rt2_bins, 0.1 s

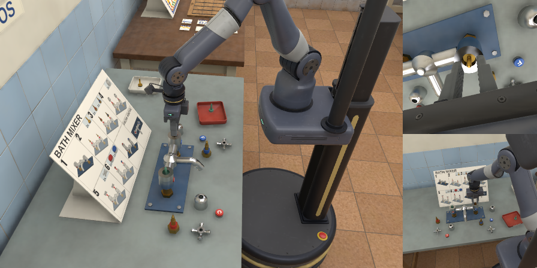R 494 208 953, 0 0 -100, -11 -99 0, 22. Base. Camera 429 1111 1732, -2 -75 -66, -100 1 2

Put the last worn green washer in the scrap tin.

0 129 136 138 128 128 128 203 128 128 128
